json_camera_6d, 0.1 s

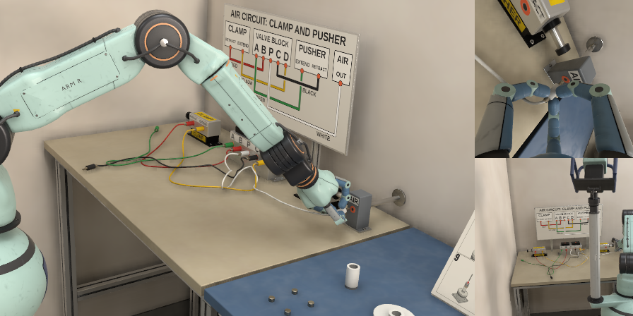R 239 124 1512, 58 53 62, 78 -14 -61, 12, tips 0 -15 132, 11 6 132, -13 7 132. Base. Camera 671, 4 -94 -34
{"arm": {"position": [0.239, 0.124, 1.512], "rotation": [0.241, -0.836, 0.493, 0.779, -0.136, -0.612], "gripper": 0.012, "thumb": [0.000, -0.015, 0.132], "index": [0.011, 0.006, 0.132], "middle": [-0.013, 0.007, 0.132]}, "base": [0.000, 0.000, 0.000]}

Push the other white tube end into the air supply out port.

{"arm": {"position": [0.240, 0.124, 1.511], "rotation": [0.239, -0.836, 0.494, 0.781, -0.137, -0.610], "gripper": 0.000, "thumb": [0.000, -0.010, 0.129], "index": [0.011, 0.006, 0.133], "middle": [-0.008, 0.002, 0.128]}, "base": [0.000, 0.000, 0.000]}
